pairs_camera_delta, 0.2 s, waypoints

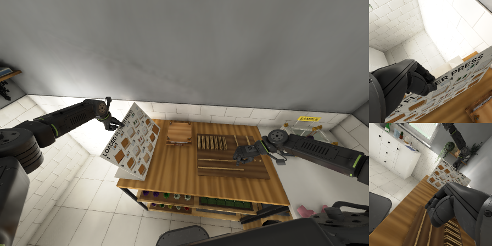R 255 195 586, -20 78 59, -98 -20 -7, 0, tips 18 37 67, 15 40 104, 5 36 63, -9 34 55, -19 33 50. L -365 16 716, 60 36 72, 80 -33 -50, 0, tips 13 -33 104, 20 -42 106, 4 -42 105, -8 -34 49, -18 -34 44. Base. Head -10 46. Camera 1597, 0 -70 -72

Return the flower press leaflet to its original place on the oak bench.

R: position x=+0 y=+0 z=+0 rotation rx=+0.1 ry=+0.0 rz=+0.0 thumb thumb_x=+0 thumb_y=+0 thumb_z=+0 index index_x=-1 index_y=+1 index_z=+0 middle middle_x=+0 middle_y=+1 middle_z=+1 ring ring_x=+0 ring_y=+0 ring_z=+0 little little_x=+0 little_y=+0 little_z=+0 | L: position x=+14 y=-5 z=-7 rotation rx=+0.4 ry=-2.2 rz=+2.1 thumb thumb_x=+4 thumb_y=-30 thumb_z=-17 index index_x=-5 index_y=+17 index_z=-8 middle middle_x=-1 middle_y=+14 middle_z=-8 ring ring_x=+0 ring_y=-1 ring_z=-1 little little_x=+0 little_y=+0 little_z=+0 | base forward=+0 left=+0 turn_left=+0.0
